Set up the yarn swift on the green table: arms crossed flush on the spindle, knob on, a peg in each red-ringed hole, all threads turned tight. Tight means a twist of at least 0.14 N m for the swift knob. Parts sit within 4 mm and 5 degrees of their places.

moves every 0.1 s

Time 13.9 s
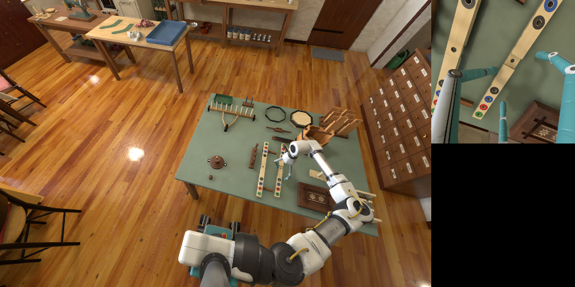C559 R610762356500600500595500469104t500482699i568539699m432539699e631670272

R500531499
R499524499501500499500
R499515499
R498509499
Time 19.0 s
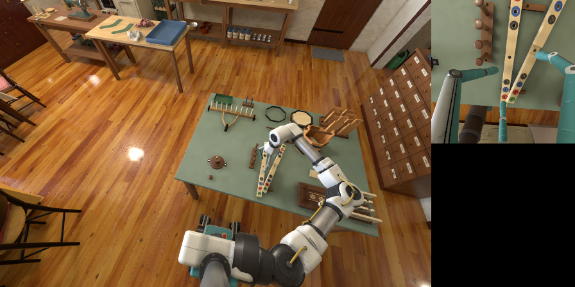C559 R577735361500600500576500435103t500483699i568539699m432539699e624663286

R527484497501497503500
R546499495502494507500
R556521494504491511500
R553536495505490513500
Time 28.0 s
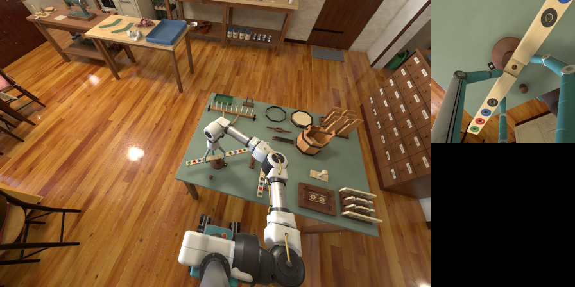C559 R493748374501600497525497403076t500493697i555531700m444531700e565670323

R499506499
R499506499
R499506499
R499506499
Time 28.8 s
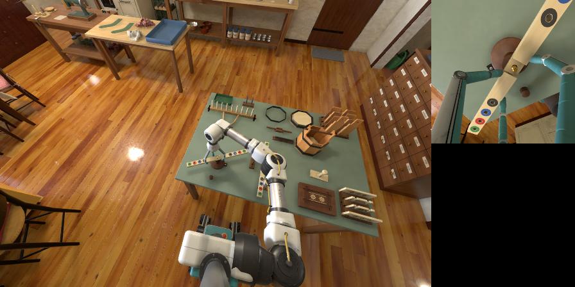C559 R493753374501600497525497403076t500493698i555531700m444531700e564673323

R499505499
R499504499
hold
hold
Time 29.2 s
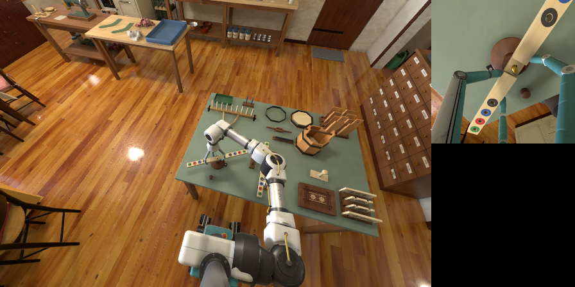C559 R493754374501600497525497403076t500493697i555531700m445531700e564673323

Rt500494500i508505500m492505500
Rt500496499i511507499m489507499
Rt500496498i512507498m488507498
R499500500t500494500i509505499m491505499
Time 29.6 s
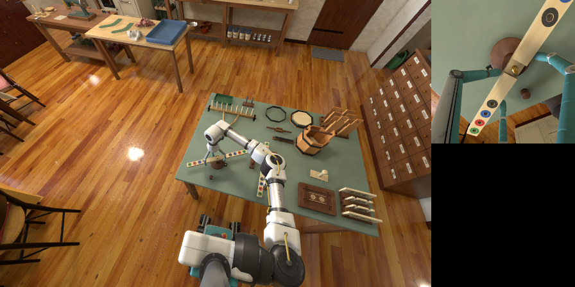C559 R493755374501600497525497403096t500489696i566537699m434538699e564674323

Rt500494502i504503500
Rm499501501
Rt500498502i499500501
hold
Rt500499501
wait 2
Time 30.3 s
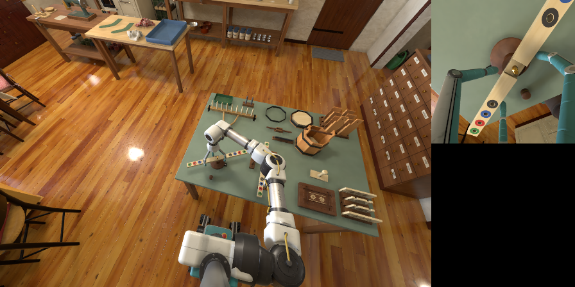C559 R493755374501600497525497403104t500482699i568539700m432539700e564674323

R499487499
R501474498501499500500
R511459496504495501500
R524454492507490501500
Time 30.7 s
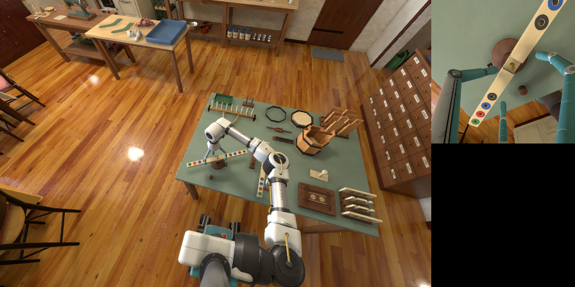C559 R494748374500600499526499404104t500482699i568539700m432539700e567670323

R538461489512486501500
R546473486515484501500
R550486485517483501500
R551494484517483500500
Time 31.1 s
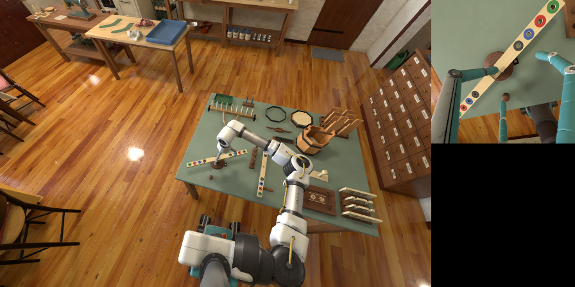C559 R508738371498599515543515411104t500482699i568539700m432539700e588664317

R553498484517483498500
R556499484515482496500
R560499484511481494500
R564499484506481491500
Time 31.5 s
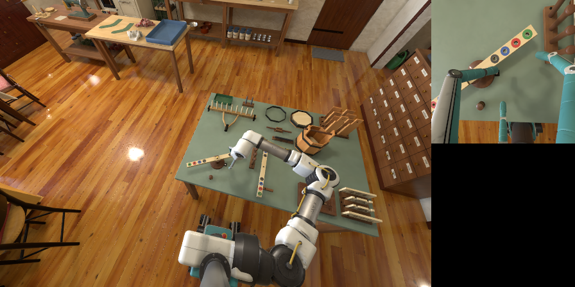C559 R529737367496594533563528428104t500482699i568539700m432539700e609663304

R566499485502480489500
R567499485499480488500
R565499486494480489500
R561499488490481491500
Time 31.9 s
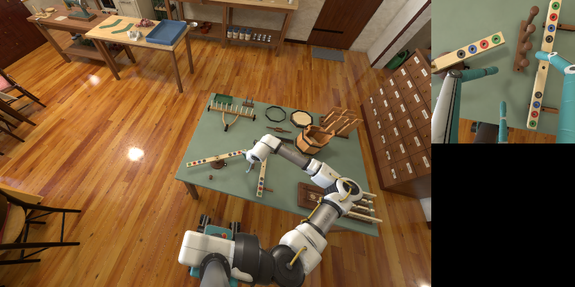C559 R552737362500595531581518445104t500482699i568539700m432539700e623660289

R556500491486483494500e518491475
R552503492483484496500
R548511493482484497500
R543521494482484499500
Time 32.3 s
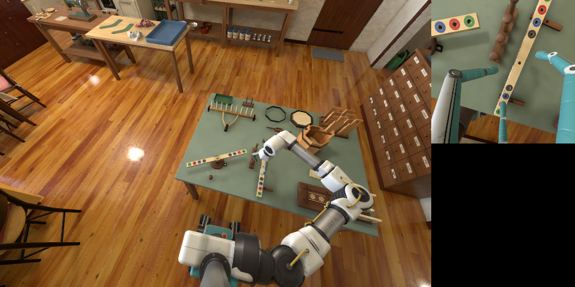C559 R570740359500599513591505460104t500482699i568539700m432539700e627658283

R532531495485485499500
R521535497489488500500
R509532498494492500500
R503524499498496500500
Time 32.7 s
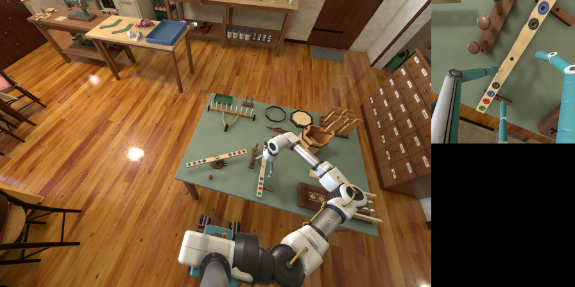C559 R577752357499600500596501472104t500482699i568539700m432539700e626663283

R500513499
hold
R498500499
hold
hold
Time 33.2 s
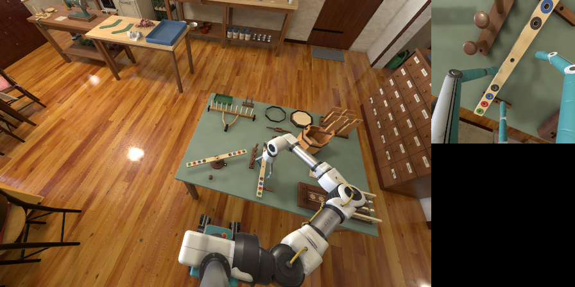C559 R578754357499600500596501472104t500482699i568539700m432539700e626664284

hold
R499506499
R499514500500500499500
R500526499
R500532500
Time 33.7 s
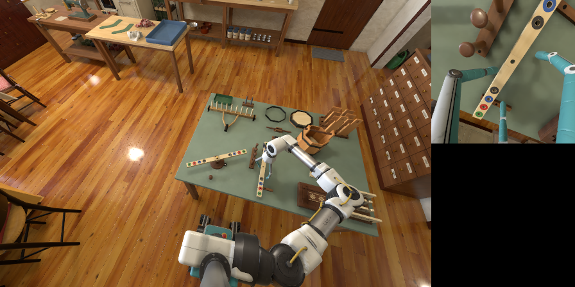C559 R578758357500600500596500472104t500482699i568539700m432539700e625666284

R499531499
R499523499
R499515499
R499508499
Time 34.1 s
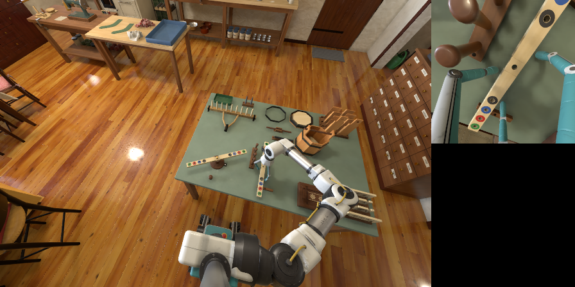C559 R578768357500600500596500472104t500482699i568539700m432539700e624670285

R499504499
hold
hold
hold
Rt500506501i493496501m507496501
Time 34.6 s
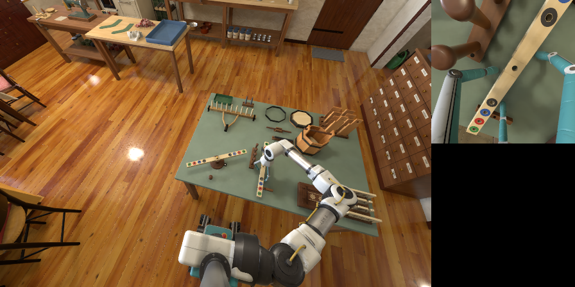C559 R578769357500600500596500472104t500482699i568539700m432539700e624671285

Rt500512496i491495501m510495501
Rt500513496i491495501m509495501
Rt500513495i494497500m507496500
Rt500510497i495497500m505496500
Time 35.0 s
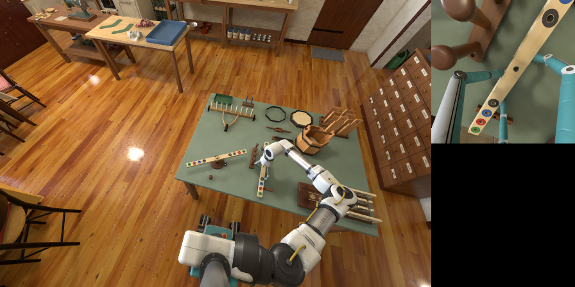C559 R578769357500600500596500472081t500495696i558535701m442535700e624671285

Rt500510497i495497500m506495500
Rt500511496i495495500m506493500
Ri495493500m507490500
Ri495490500m507488500
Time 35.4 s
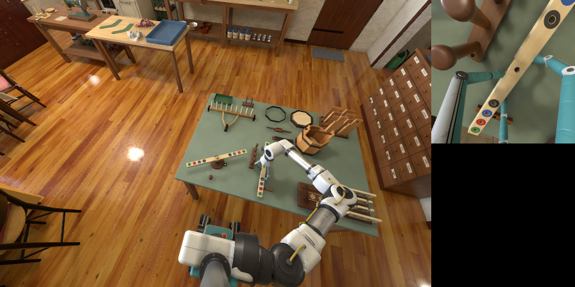C559 R578769357500600500596500472078t500497696i557536700m444535700e624671285

Ri495487500m507485500
Ri494486500
hold
hold
R499494499
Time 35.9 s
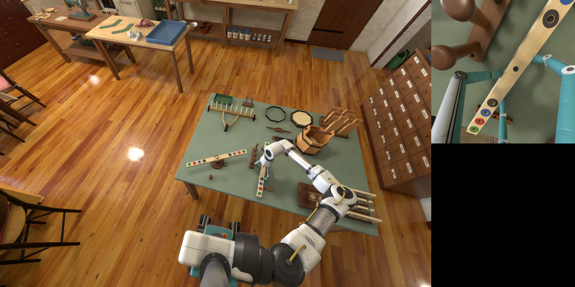C559 R578769357500600500596500472077t500495697i557533700m444532700e624671285

R499488499
R499477500
R499466499
R498451499501498499500e506478497
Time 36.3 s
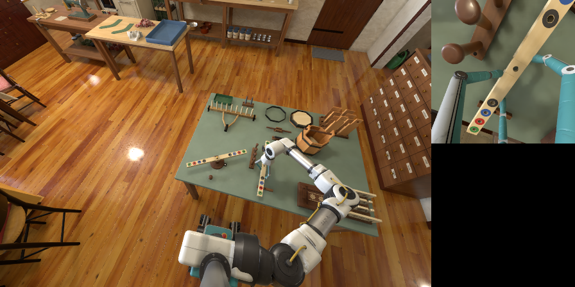C559 R578763357500600500596500472077t500495697i557533700m444532700e625668284

R496440500501497499500e506473497
R487437501500494500500
R476441502499492500500
R459456503499490500500
